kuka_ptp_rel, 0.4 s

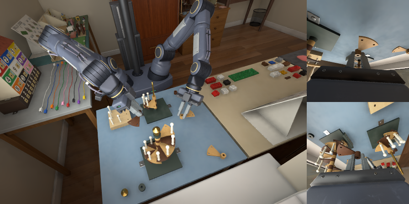R joints 16 28 39 84 -16 63 -48, 526 -101 910, 17 44 -88, -94 34 -1, 18. L joints 12 31 22 98 -2 33 -55, 544 94 811, 32 -51 -80, 85 53 0, 18. Torso joints 329. Base. Camera 919 -126 1363, -67 16 -72, 32 94 -9

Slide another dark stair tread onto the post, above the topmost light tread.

R: PTP_REL {A1 -1.41, A2 0.23, A3 7.15, A4 -1.34, A5 1.15, A6 9.04, A7 -7.90}
R: GRIP(0.4)
L: PTP_REL {A1 -0.01, A2 -0.06, A3 0.01, A4 -0.04, A5 0.02, A6 0.09, A7 0.02}
L: GRIP(0.0)
